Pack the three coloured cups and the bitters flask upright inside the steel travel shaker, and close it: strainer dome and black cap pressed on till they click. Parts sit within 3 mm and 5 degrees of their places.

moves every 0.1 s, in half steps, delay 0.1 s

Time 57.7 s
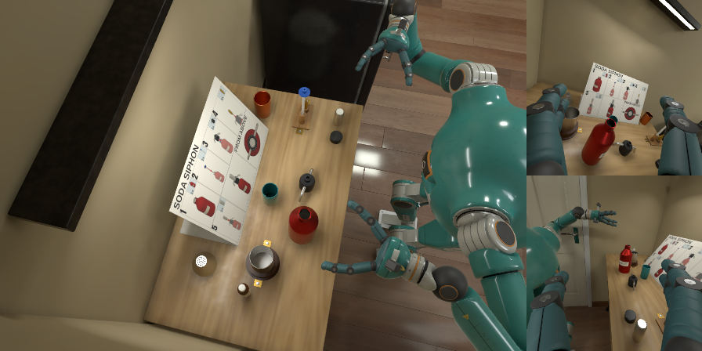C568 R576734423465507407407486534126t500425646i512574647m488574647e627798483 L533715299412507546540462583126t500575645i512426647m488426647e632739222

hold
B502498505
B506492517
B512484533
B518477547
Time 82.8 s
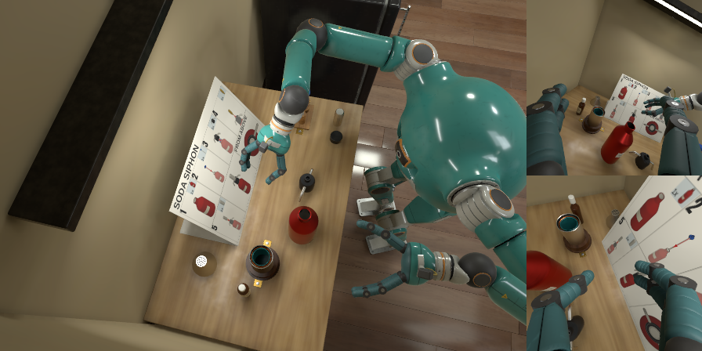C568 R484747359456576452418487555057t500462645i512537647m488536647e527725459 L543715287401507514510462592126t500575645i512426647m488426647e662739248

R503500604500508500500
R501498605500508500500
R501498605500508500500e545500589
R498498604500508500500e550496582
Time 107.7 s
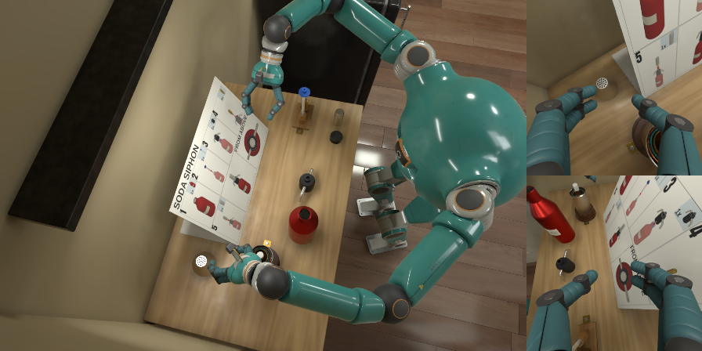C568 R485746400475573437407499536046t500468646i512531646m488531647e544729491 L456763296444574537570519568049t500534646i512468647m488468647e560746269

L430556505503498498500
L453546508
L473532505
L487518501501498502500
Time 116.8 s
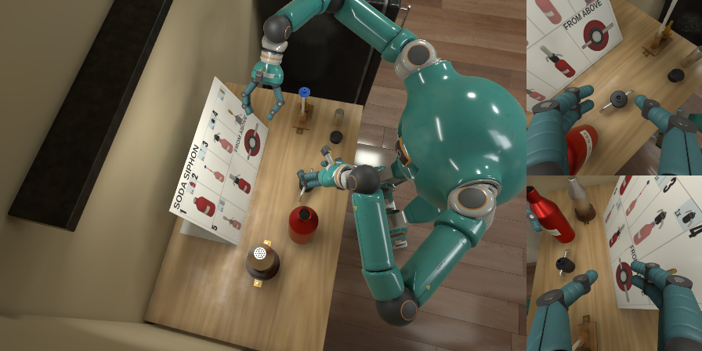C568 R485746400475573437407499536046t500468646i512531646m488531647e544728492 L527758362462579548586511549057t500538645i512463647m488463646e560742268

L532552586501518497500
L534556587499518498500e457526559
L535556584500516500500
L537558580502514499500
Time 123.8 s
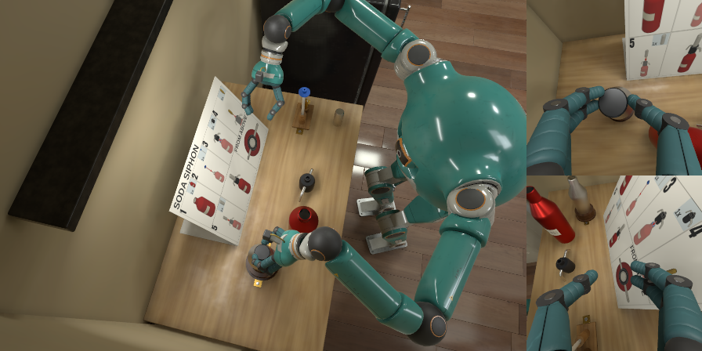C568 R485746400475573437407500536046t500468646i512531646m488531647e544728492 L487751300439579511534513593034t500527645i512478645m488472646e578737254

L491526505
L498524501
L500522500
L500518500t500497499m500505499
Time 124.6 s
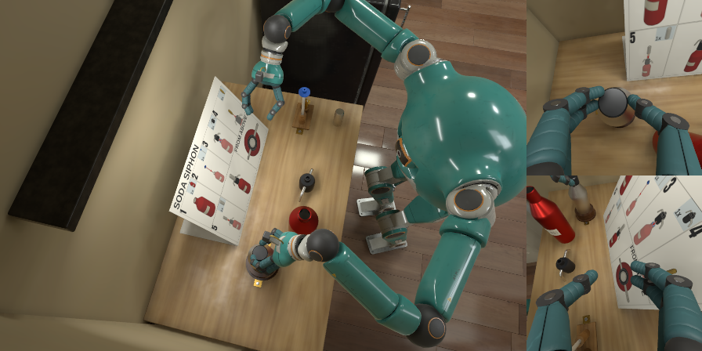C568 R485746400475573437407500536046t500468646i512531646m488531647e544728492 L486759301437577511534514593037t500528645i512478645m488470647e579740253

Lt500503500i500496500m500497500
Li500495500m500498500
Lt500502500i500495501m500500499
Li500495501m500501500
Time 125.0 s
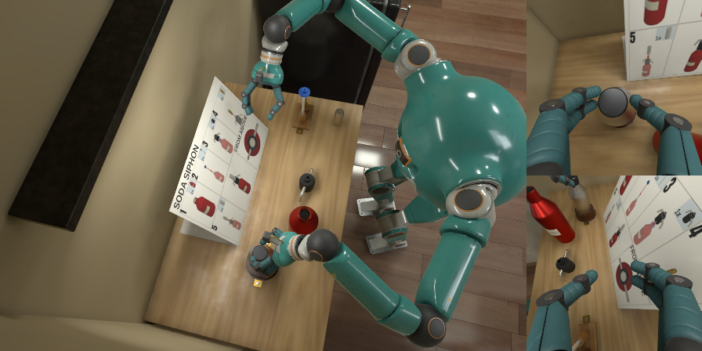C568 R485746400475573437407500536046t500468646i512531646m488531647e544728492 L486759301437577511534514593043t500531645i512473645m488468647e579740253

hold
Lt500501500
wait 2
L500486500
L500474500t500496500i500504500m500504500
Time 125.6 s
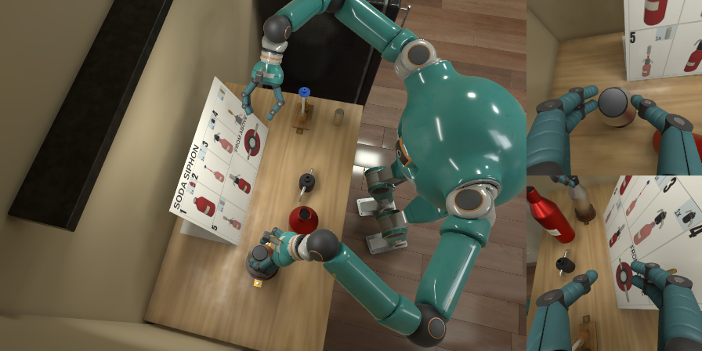C568 R485746400475573437407500536046t500468646i512531646m488531647e544728492 L486759301437577511534514593045t500532645i512470646m488469647e579740253

L500474500496504500500t500489500i500511500m500512500
L498478501494508501500t500489500i500511500m500512500
L500488500494508501500t500489500i500511500m500512500
L500496500492508502500t500498500i500501500m500502500
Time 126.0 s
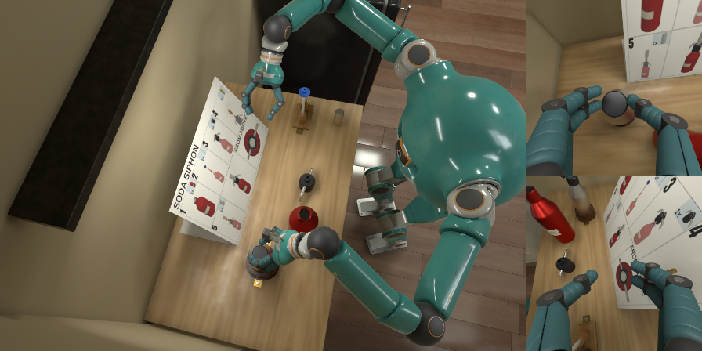C568 R485746400475573437407500536046t500468646i512531646m488531647e544728492 L485753301437577511537517591026t500523645i512479646m488479647e578738254

L500500500491510501500t500491497i500507498m500507498
L500500500493510500500t500496500i500504500m500504500
L500500500494510501500
L499500498494508501500t500499502i500502501m500502501
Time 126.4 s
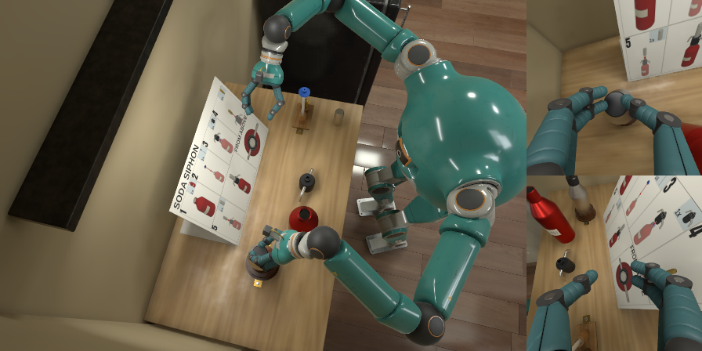C568 R485746400475573437407500536046t500468646i512531646m488531647e544728492 L485753301437577511543523587013t500516644i512484646m488485646e578738254

L500508500496504500500t500495499i500504499m500505499
L500516500t500487495i500510497m500511496
L500524500t500500501i500501500m500499500
L500532500t500504502m500498501
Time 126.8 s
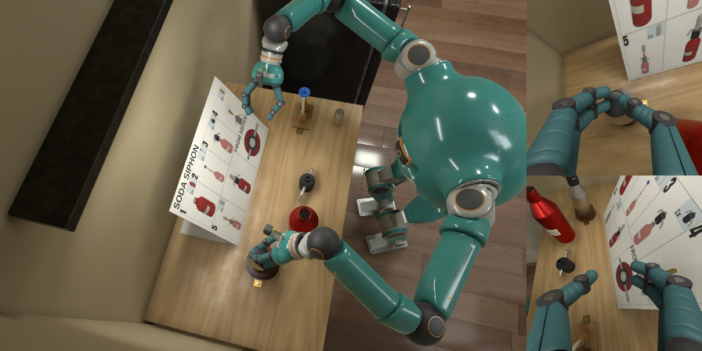C568 R485746400475573437407500536046t500468646i512531646m488531647e544728492 L485755301436576511545526585001t500508643i512490645m488489645e578739253

L501542502t500507503m500497502
L500550500t500506502
L499552498t500507502
Lt500508503m500499503
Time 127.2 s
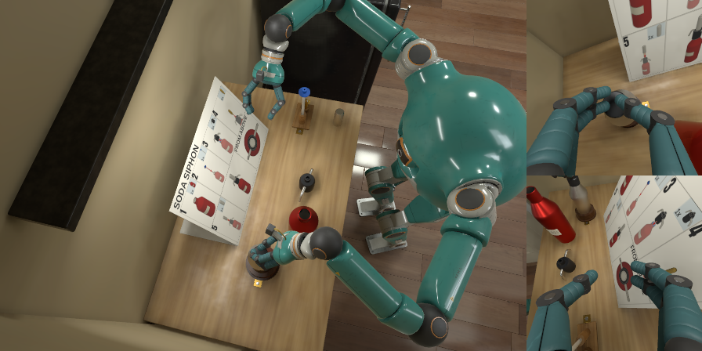C568 R486745400475573436407499536046t500468646i512531646m488531647e544728492 L486755301434574510544528585005t500509644i512487646m488486645e579740253

Lt500510503
hold
Lt500512504
Lt500512504m500498504
L499548498t500513504
L499532498t500514505e498500501
L499516498t500514505m500498505
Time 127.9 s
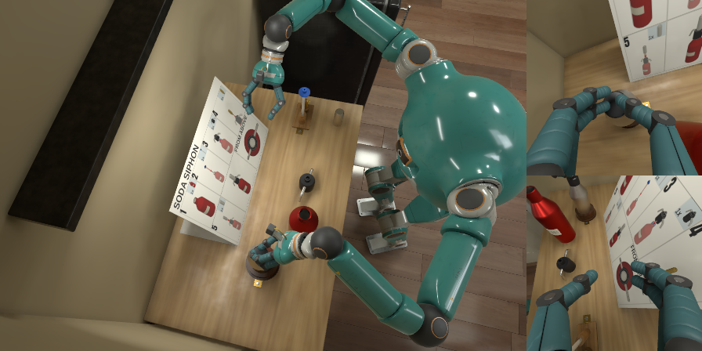C568 R486746400475573437407499536046t500468646i512531646m488531647e544728492 L486755301434574510544528585007t500511644i512487646m488487646e579739253

L497506499t500514505m500497504
L500494500t500517503i500495500m500491503
L504478500t500526501i500487500m500483501
L512458500t500533497i500479500m500481498
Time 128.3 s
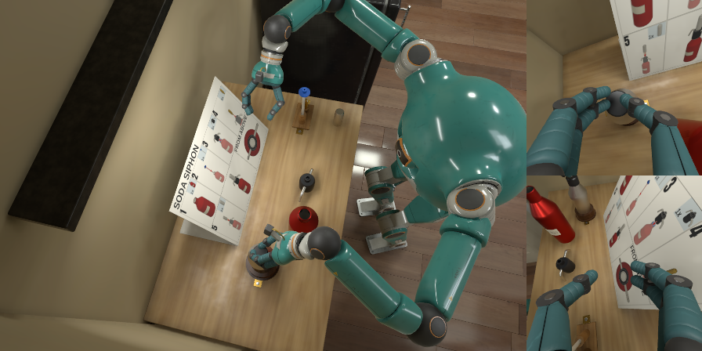C568 R485746400476573437407500536046t500468646i512531646m488531647e544728492 L486753301437577510545526585022t500524648i512485646m488483650e578737253

L528440497t500517497i500479500m500481497
L545432493t500503498
L557438493t500494500i500492500
L560448494
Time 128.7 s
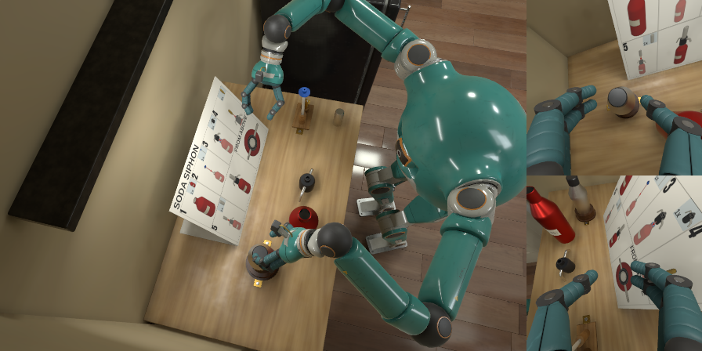C568 R485746400475573437407499536046t500468646i512531646m488531647e544728492 L493740300437577511545526585062t500544645i512464646m488464647e582731252

L548464494
L534476493
L517490497t500499500
hold
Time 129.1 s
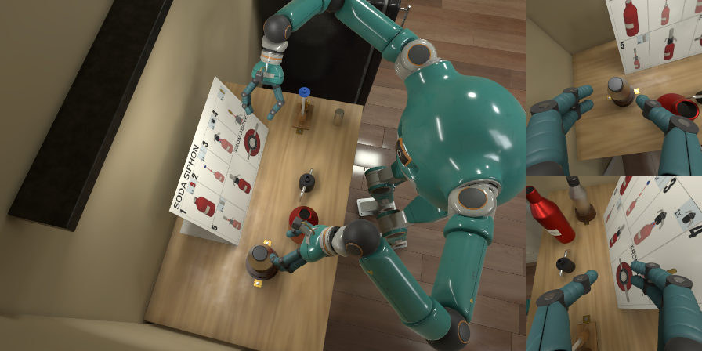C568 R486746400475573437407500536046t500468646i512531646m488531647e544728492 L503733298437577510545526585060t500540645i512462646m488462647e587728250

hold
hold
hold
L500500500
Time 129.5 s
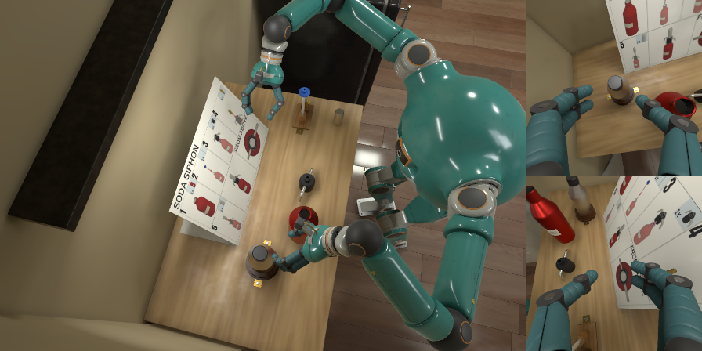C568 R485746400475573437407500536046t500468646i512531646m488531647e544728492 L503733298437577510545526585060t500539645i512462646m488462647e587728250

hold
hold
hold
hold
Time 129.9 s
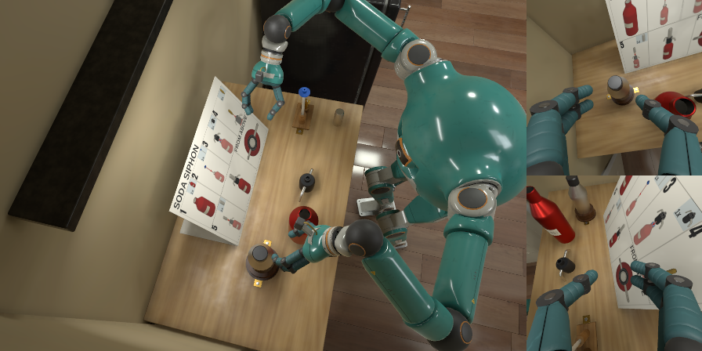C568 R485746400475573437407499536046t500468646i512531646m488531647e544728492 L503733298437577511545525585060t500539645i512462646m488462647e587728250

hold
hold
hold
hold
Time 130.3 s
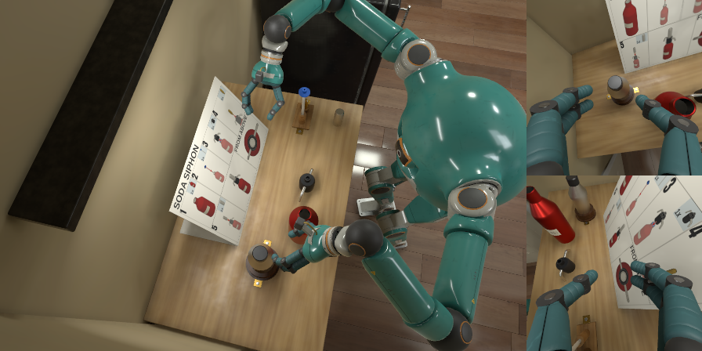C568 R485746400475573437407499536046t500468646i512531646m488531647e544728492 L503733298437577511545525585060t500539645i512462646m488462647e587728250

done
